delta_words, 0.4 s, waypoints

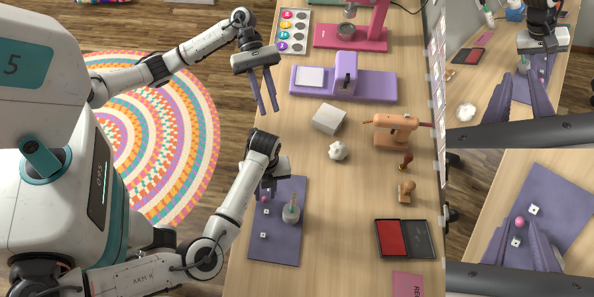R 29 1063 524, 0 100 0, 99 0 12, 31. L 51 877 689, 23 49 -84, -97 0 -26, 25. Base. Camera 1111, -7 84 54, 100 9 0

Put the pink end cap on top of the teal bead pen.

R right 1 down 25 near 1 tipaway 0 B500500500
